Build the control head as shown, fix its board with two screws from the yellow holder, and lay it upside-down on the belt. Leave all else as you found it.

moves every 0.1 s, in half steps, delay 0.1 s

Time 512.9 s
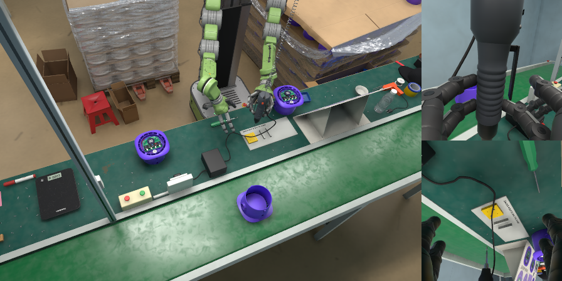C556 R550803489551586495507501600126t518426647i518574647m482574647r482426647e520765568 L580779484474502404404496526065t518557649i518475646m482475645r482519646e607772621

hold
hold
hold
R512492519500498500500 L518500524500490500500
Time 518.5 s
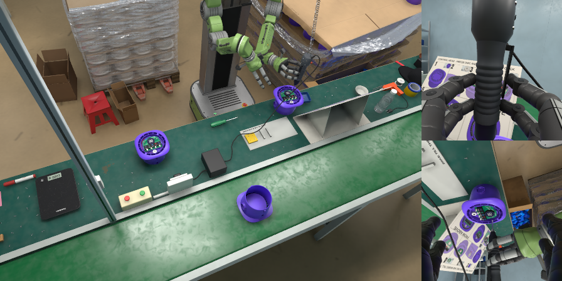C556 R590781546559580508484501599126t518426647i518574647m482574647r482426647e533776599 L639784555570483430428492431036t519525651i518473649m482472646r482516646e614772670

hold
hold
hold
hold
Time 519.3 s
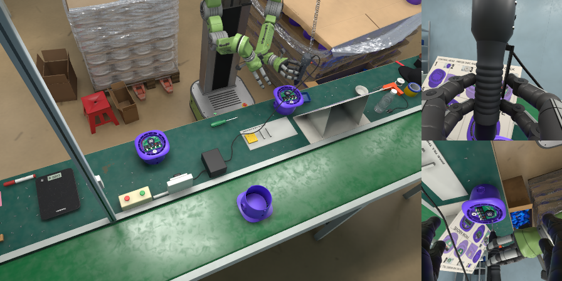C556 R590781546559580508484501599126t518426647i518574647m482574647r482426647e533776599 L639784555570483430428492431036t519525651i518473649m482472646r482516646e614772670

hold
hold
hold
hold
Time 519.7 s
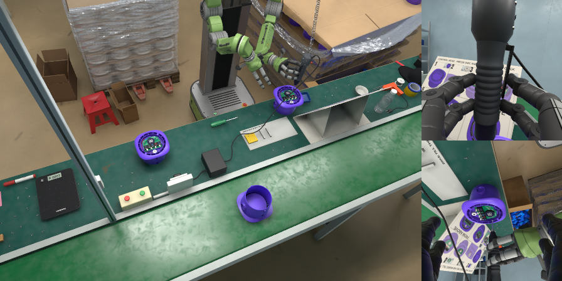C556 R590781546559580508484501599126t518426647i518574647m482574647r482426647e533776599 L639784555570483430428492431036t519525651i518473649m482472646r482516646e614772670

hold
hold
hold
hold
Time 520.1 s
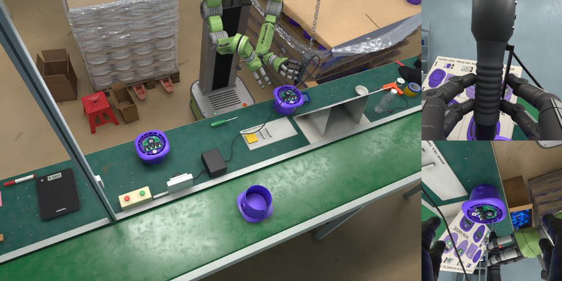C556 R590781546559580508484501599126t518426647i518574647m482574647r482426647e533776599 L639784555570483430428492431036t519525651i518473649m482472646r482516646e614772670

hold
hold
hold
hold
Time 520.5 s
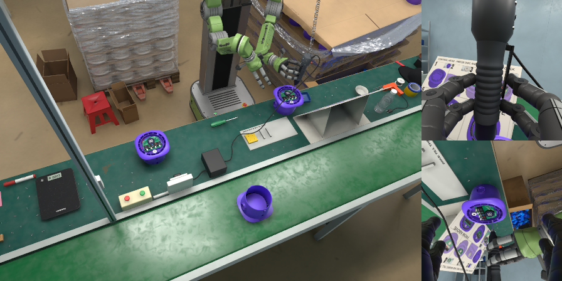C556 R590781546559580508484501599126t518426647i518574647m482574647r482426647e533776599 L639784555570483430428492431036t519525651i518473649m482472646r482516646e614772670

hold
hold
hold
hold
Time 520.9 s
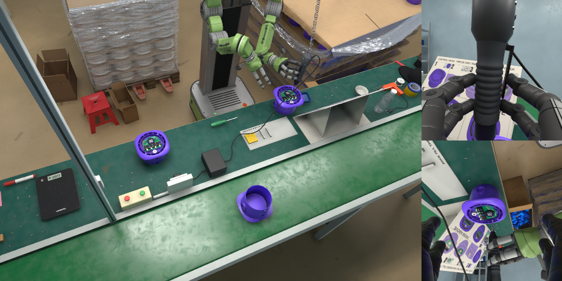C556 R590781546559580508484501599126t518426647i518574647m482574647r482426647e533776599 L639784555570483430428492431036t519525651i518473649m482472646r482516646e614772670

hold
hold
hold
hold
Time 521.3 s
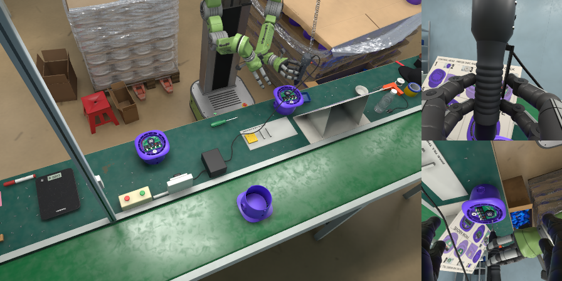C556 R590781546559580508484501599126t518426647i518574647m482574647r482426647e533776599 L639784555570483430428492431036t519525651i518473649m482472646r482516646e614772670

hold
hold
hold
hold
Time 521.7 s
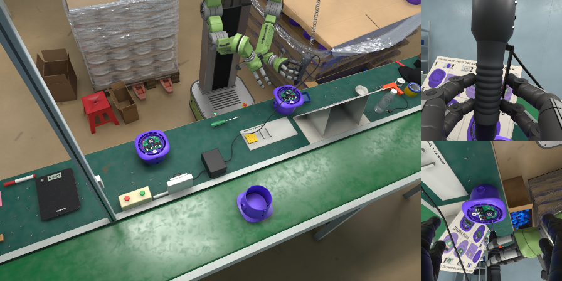C556 R590781546559580508484501599126t518426647i518574647m482574647r482426647e533776599 L639784555570483430428492431036t519525651i518473649m482472646r482516646e614772670

L501504502
L501508502
L501510502499500503500
L501510502
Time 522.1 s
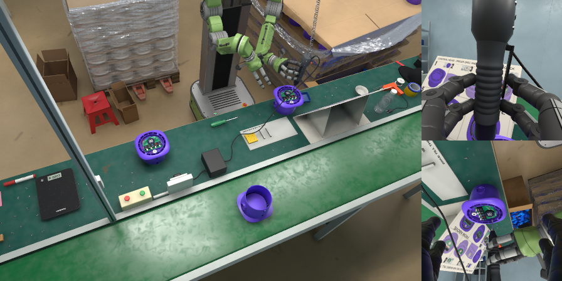C556 R590781546559580508484501599126t518426647i518574647m482574647r482426647e533776599 L639785555570483430428492431036t519525651i518473649m482472646r482516646e614772670

L501510502500500500500
L501510502
hold
hold
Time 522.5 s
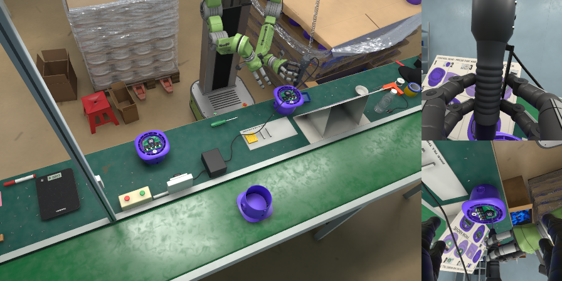C556 R590781546559580508484501599126t518426647i518574647m482574647r482426647e533776599 L639787554569483430428494431036t519525651i518473649m482472646r482516646e614773669

hold
hold
hold
hold
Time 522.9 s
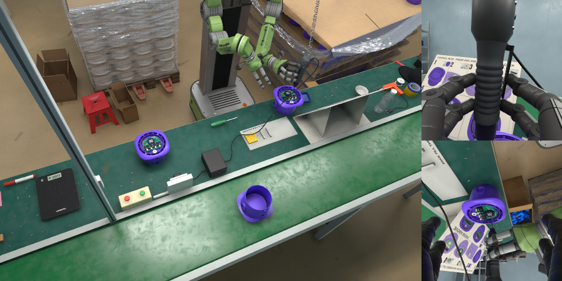C556 R590781546559580508484501599126t518426647i518574647m482574647r482426647e533776599 L639787554569483430428494431036t519525651i518473649m482472646r482516646e614773669

hold
hold
hold
hold
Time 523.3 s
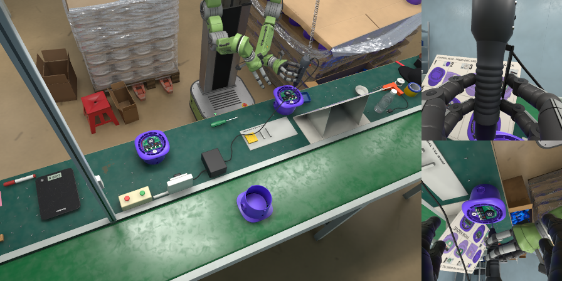C556 R590781546559580508484501599126t518426647i518574647m482574647r482426647e533776599 L639787554569483430428494431036t519525651i518473649m482472646r482516646e614773669

hold
hold
hold
hold
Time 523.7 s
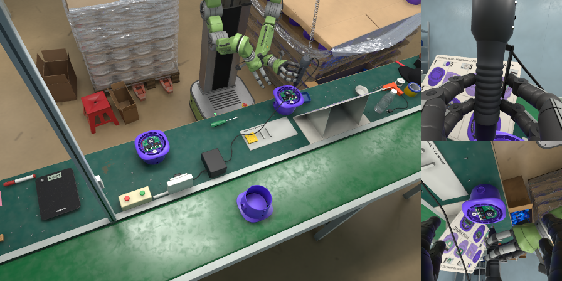C556 R590781546559580508484501599126t518426647i518574647m482574647r482426647e533776599 L639787554569483430428494431036t519525651i518473649m482472646r482516646e614773669

hold
hold
hold
hold
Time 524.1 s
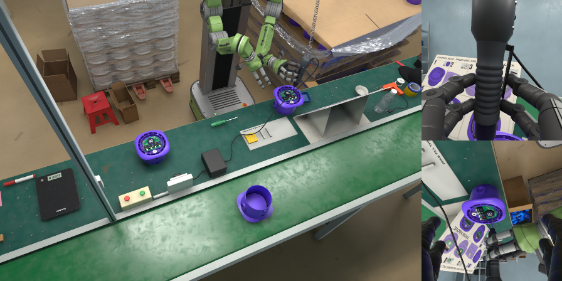C556 R590781546559580508484501599126t518426647i518574647m482574647r482426647e533776599 L639787554569483430428494431036t519525651i518473649m482472646r482516646e614773669

hold
hold
hold
hold
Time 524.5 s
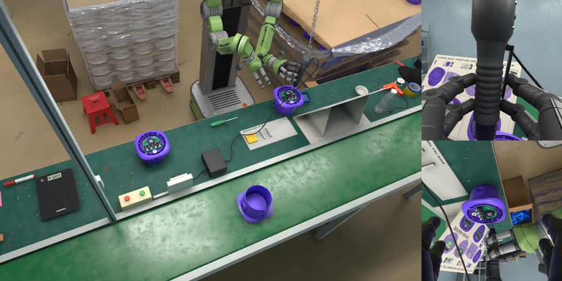C556 R590781546559580508484501599126t518426647i518574647m482574647r482426647e533776599 L639787554569483430428494431036t519525651i518473649m482472646r482516646e614773669

hold
hold
hold
hold
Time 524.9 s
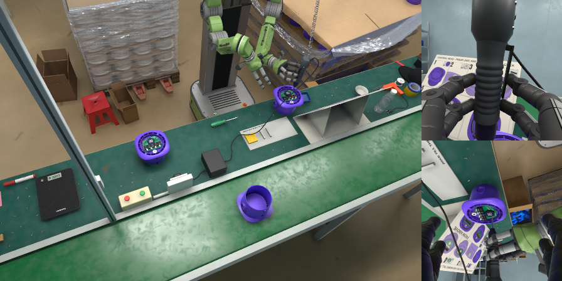C556 R590781546559580508484501599126t518426647i518574647m482574647r482426647e533776599 L639787554569483430428494431036t519525651i518473649m482472646r482516646e614773669

hold
hold
L500502504499500503500
hold
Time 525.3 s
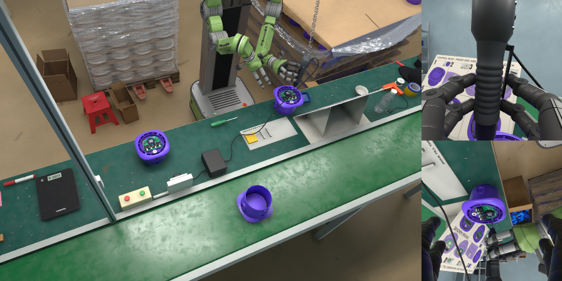C556 R590781546559580508484501599126t518426647i518574647m482574647r482426647e533776599 L639787554569483430428494431036t519525651i518473649m482472646r482516646e614773669

hold
hold
hold
hold
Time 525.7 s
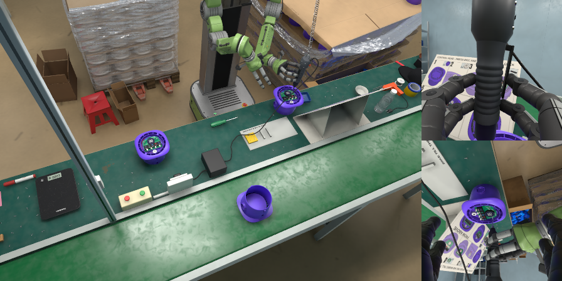C556 R590781546559580508484501599126t518426647i518574647m482574647r482426647e533776599 L639788554569484430428495431036t519525651i518473649m482472646r482516646e614773669

hold
hold
hold
hold
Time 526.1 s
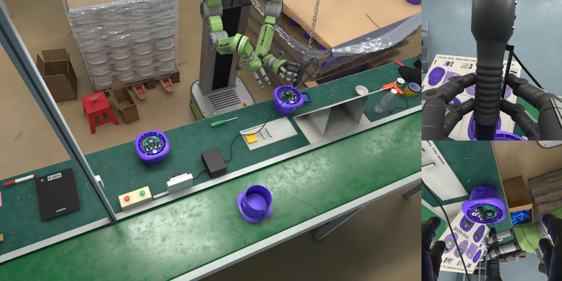C556 R590781546559580508484501599126t518426647i518574647m482574647r482426647e533776599 L639788554569484430428495431036t519525651i518473649m482472646r482516646e614773669

hold
hold
hold
hold
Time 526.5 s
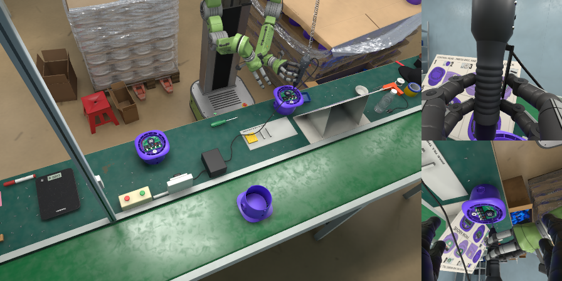C556 R590781546559580508484501599126t518426647i518574647m482574647r482426647e533776599 L639788554569484430428495431036t519525651i518473649m482472646r482516646e614773669

hold
hold
hold
hold
